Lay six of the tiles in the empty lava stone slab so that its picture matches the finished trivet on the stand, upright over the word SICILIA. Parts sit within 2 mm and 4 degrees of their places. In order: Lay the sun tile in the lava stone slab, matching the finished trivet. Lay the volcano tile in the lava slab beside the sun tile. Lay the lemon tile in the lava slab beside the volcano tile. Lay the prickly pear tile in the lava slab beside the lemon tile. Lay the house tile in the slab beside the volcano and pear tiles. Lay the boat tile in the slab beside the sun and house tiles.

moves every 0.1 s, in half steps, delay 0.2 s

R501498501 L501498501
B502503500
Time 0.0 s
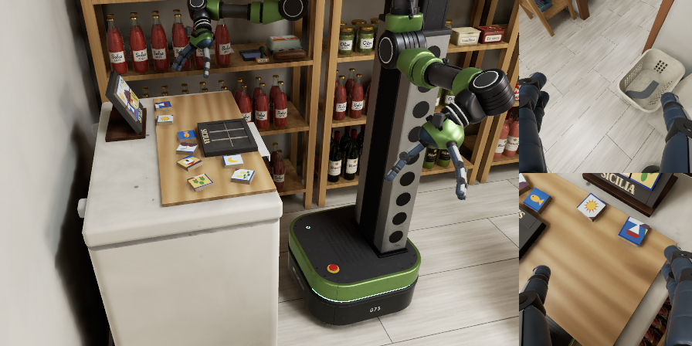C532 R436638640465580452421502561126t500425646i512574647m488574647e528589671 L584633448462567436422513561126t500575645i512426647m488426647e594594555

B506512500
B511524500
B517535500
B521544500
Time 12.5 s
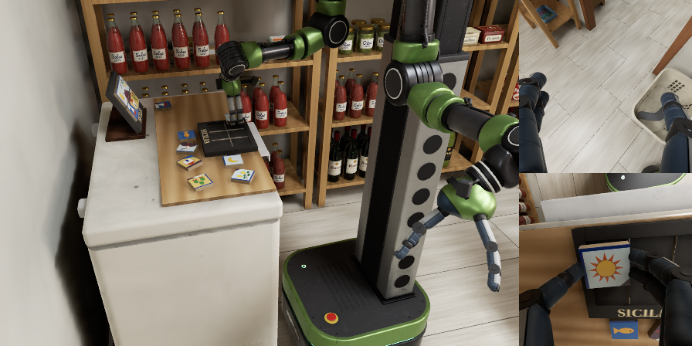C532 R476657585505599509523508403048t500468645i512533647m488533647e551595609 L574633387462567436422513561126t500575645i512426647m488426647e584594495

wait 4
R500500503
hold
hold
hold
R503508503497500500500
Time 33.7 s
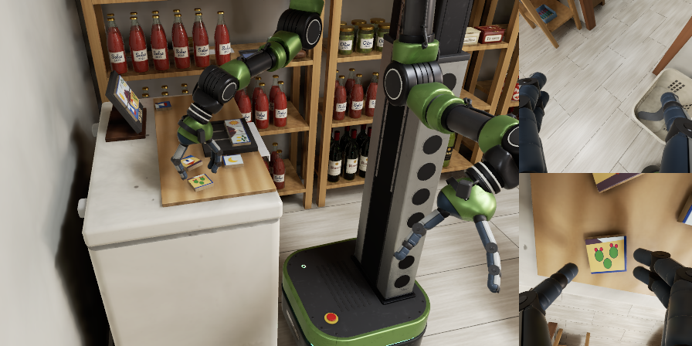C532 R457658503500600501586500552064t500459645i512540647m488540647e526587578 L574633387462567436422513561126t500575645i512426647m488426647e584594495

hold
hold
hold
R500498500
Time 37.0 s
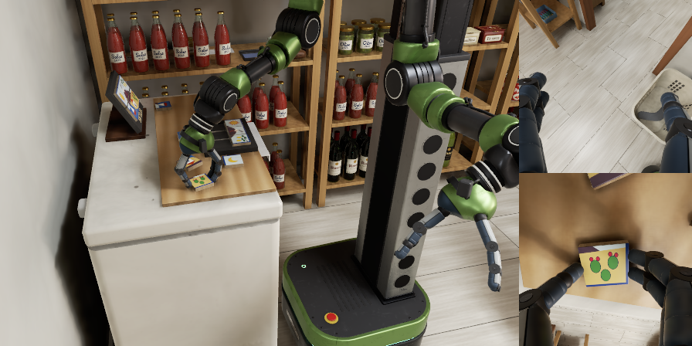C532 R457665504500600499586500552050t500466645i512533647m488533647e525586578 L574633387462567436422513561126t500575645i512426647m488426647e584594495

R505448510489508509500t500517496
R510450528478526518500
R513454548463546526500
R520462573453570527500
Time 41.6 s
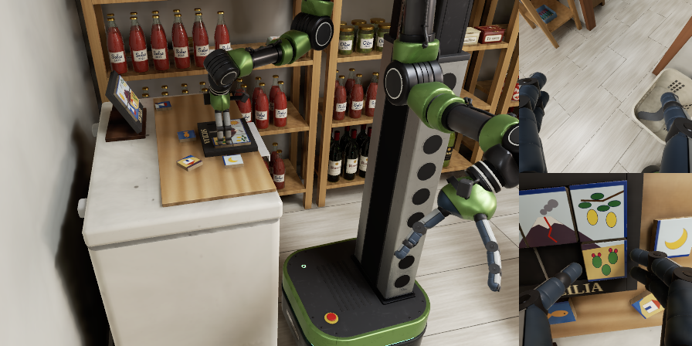C532 R468657554500600494523494403057t500463645i512537647m488537647e537593597 L574633387462567436422513561126t500575645i512426647m488426647e584594495

R457468449485466543500m500501500
R441488432489454542500
R433508422498450528500
R427526417513446504500
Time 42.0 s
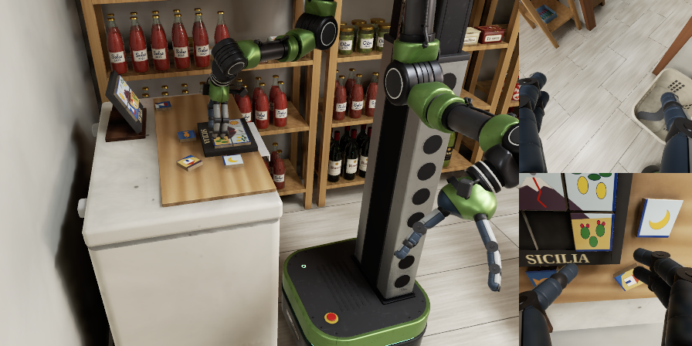C532 R461650546481597485541494409063t500459645i512540647m488540647e541594599 L574633387462567436422513561126t500575645i512426647m488426647e584594495

R426536418528448482500
R438534435533458470500
R457526455528470469500
R479514478517484478500
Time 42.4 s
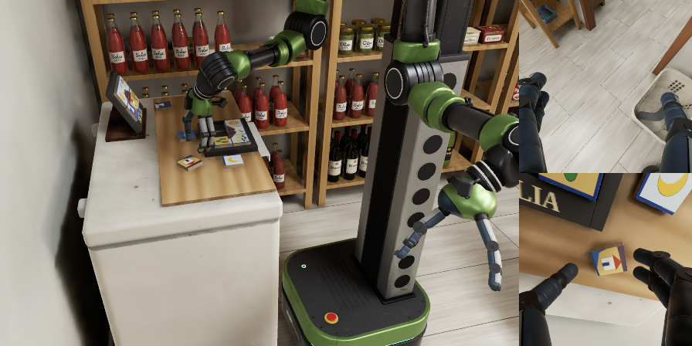C532 R450655533487599490565501424063t500459645i512540647m488540647e532591589 L574632387462567436422513561126t500575645i512426647m488426647e584594495

hold
hold
R503498506500500500500
hold
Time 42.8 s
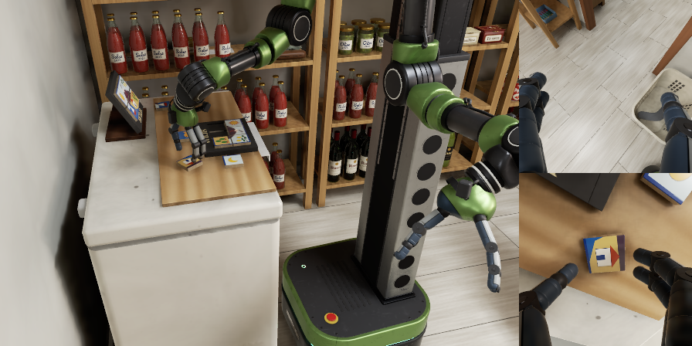C532 R446658529500600500572500431063t500459645i512540647m488540647e519584577 L574633387462567436422513561126t500575645i512426647m488426647e584594495

R500500500
R499510499
R500522500
R500532503
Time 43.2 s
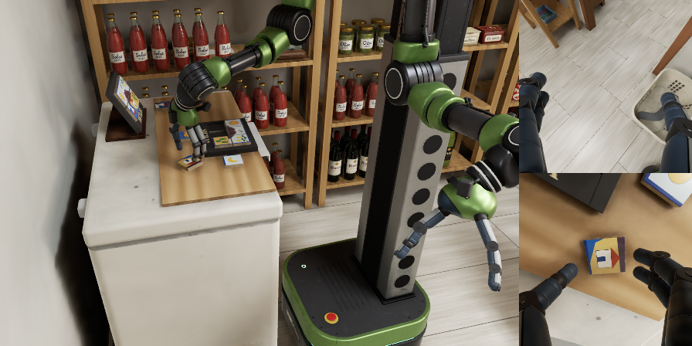C532 R446658529500600500572500431063t500459645i512540647m488540647e519584577 L574633387462567436422513561126t500575645i512426647m488426647e584594495

R502534504
R502528504
R503518503
R501508501
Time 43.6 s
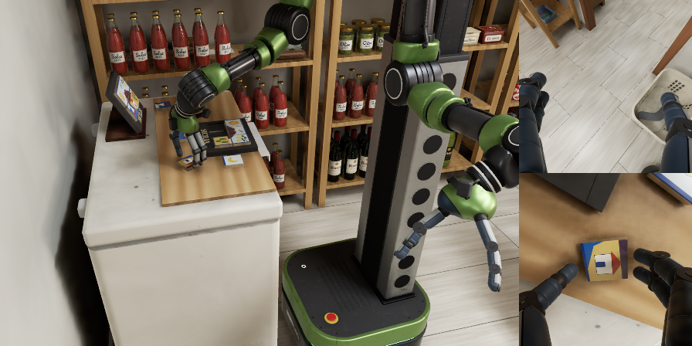C532 R446664529500600500572500431063t500459645i512540647m488540647e518583575 L574633387462567436422513561126t500575645i512426647m488426647e584594495

hold
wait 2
Rt500508500i500492500m500492500
Rt500512500i500488500m500488500
Rt500512500i500488500m500488500
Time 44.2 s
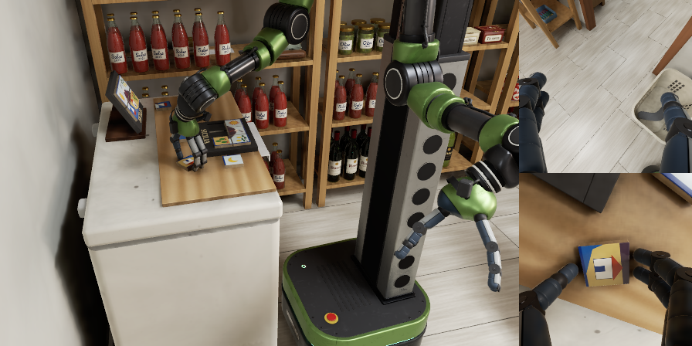C532 R446666529500600500572500431063t500459645i512540647m488540647e517582575 L574633387462567436422513561126t500575645i512426647m488426647e584594495

Ri500496500
Rt500505499i500496499m500496499
R500494503t500512497i500491498m500491498
R500472503t500517496i500487497m500487497
R502448504499500501500
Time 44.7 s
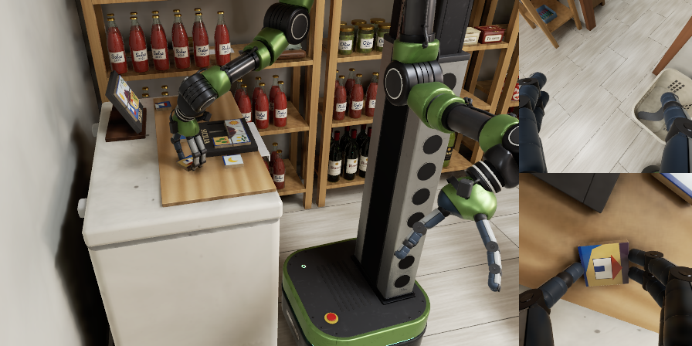C532 R446665529500600500572500431050t500466646i512533647m488533647e517582575 L574633387462567436422513561126t500575645i512426647m488426647e584594495

R505432510495496509500t500517496i500485497m500486497
R512432522489488517500
R525444550486466533500
R536458582483444545500
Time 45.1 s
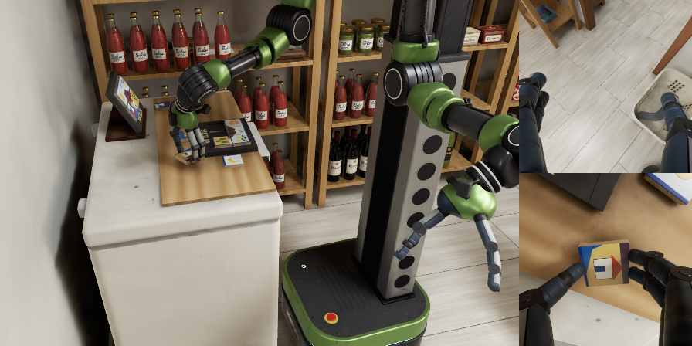C532 R446659529499600499573501431049t500467645i512533647m488533647e520584578 L574633387462567436422513561126t500575645i512426647m488426647e584594495

R547478608493424546500
R553496622507414537500
R552516624525410517500
R547528620540412498500
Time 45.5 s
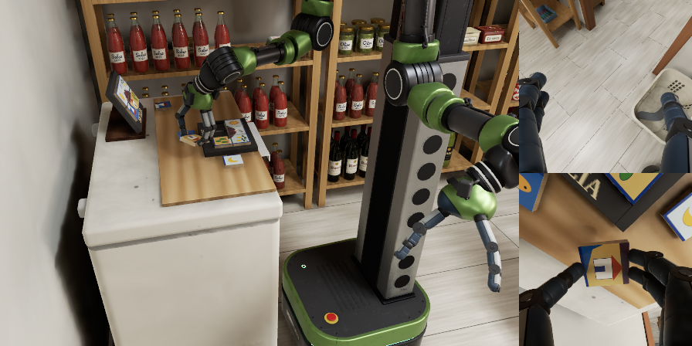C532 R451651541479597488588513454048t500467645i512533647m488533647e541594599 L574633387462567436422513561126t500575645i512426647m488426647e584594495

R535528598543428485500
R526524570536448482500
R514516540523468483500
hold
